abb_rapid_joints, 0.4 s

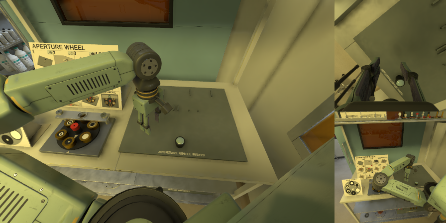R joints -47 109 70 131 64 92 69, 525 -136 906, 1 0 -100, 38 -92 0, 52. Torso joints 581. Base. Camera 226 -38 1310, 59 -32 -74, -48 -88 0
MoveAbsJ [-46.7,108.7,70.4,131.3,63.5,91.6,69.2], vmax, fine, tool0;
g_MoveTo 52.4;
Set_torso [581.3];
Set_base [0.0,0.0,0.0];

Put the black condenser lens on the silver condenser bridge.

MoveAbsJ [-34.3,108.6,71.4,136.4,64.1,88.3,54.0], vmax, fine, tool0;
Set_base [0.1,0.0,0.0];
